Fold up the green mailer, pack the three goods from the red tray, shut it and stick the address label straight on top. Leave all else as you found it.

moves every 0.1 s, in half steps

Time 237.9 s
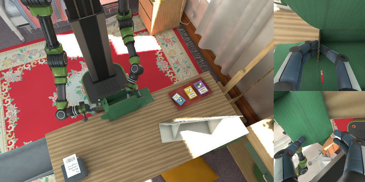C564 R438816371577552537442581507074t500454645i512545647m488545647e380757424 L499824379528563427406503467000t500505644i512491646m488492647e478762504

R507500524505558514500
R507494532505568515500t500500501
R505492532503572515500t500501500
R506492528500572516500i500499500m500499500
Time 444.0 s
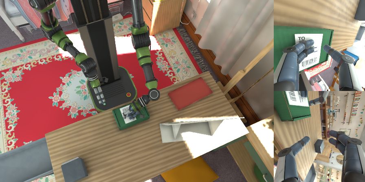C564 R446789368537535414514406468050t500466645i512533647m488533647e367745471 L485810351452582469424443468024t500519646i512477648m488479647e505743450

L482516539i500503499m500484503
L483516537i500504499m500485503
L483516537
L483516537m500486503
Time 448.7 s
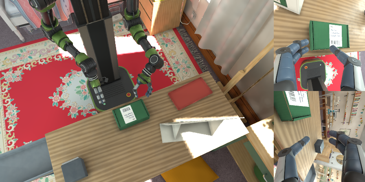C564 R446789368537535414514406468050t500466645i512533647m488533647e367745471 L510793383495582442406477474055t500536646i512465647m488464647e491752495

L551476586479494466500
L548478581481496469500
L534486557487496478500
L517494531
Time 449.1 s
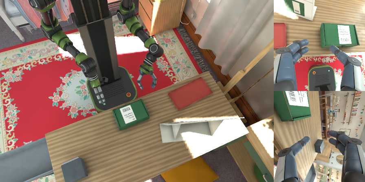C564 R446789368537535414514406468050t500466645i512533647m488533647e367745471 L518789395509575435404489474055t500536646i512465647m488464647e482750508

hold
L502502500500500498500
hold
hold
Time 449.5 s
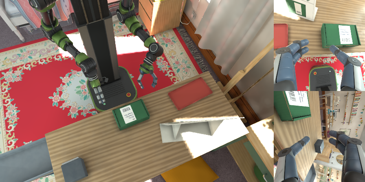C564 R446789368537535414514406468050t500466645i512533647m488533647e367745471 L518789396510575434404490474055t500536646i512465647m488464647e481750509

L500502502
hold
hold
hold
hold
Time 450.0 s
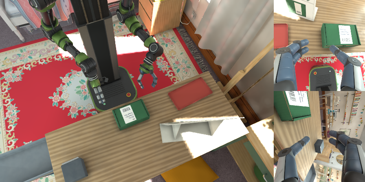C564 R446789368537535414514406468050t500466645i512533647m488533647e367745471 L518789396511575435404491474055t500536646i512465647m488464647e481750509

hold
hold
hold
hold
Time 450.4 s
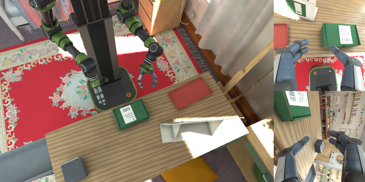C564 R446789368537535414514406468050t500466645i512533647m488533647e367745471 L518789396511575435404491474055t500536646i512465647m488464647e481750509

hold
hold
hold
hold
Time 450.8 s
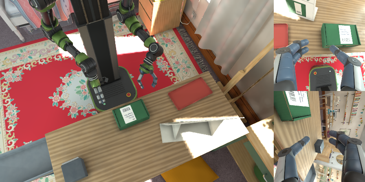C564 R446789368537535414514406468050t500466645i512533647m488533647e367745471 L518789396510575435404491474055t500536646i512465647m488464647e481750509

done
